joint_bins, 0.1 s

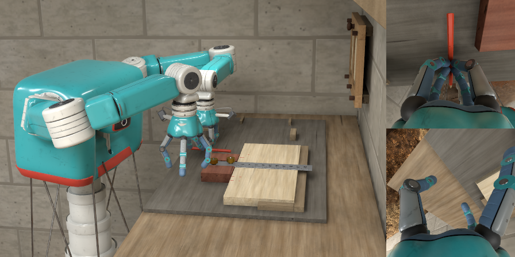R joints 88 68 -60 103 -78 101 -140, 464 -273 141, 0 1 -100, 96 28 0, 70, tips 0 -42 123, 96 0 108, 0 42 123, -96 0 109. L joints 90 53 -73 124 -85 87 48, 366 140 44, 0 1 -100, 75 -66 0, 6, tips 0 10 123, 10 0 123, 0 -10 123, -11 0 122. Torso joints 324. Base. Camera 983 -1556 645, -35 89 -29, 93 35 -3

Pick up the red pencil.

128 128 128 128 128 128 128 142 128 128 128 128 128 128 128 128 128 128 128 128 134 130 133 126 137 133 127 0 128 127 127 127 128 127 128 130 127 129 128 127 128 128 128 128
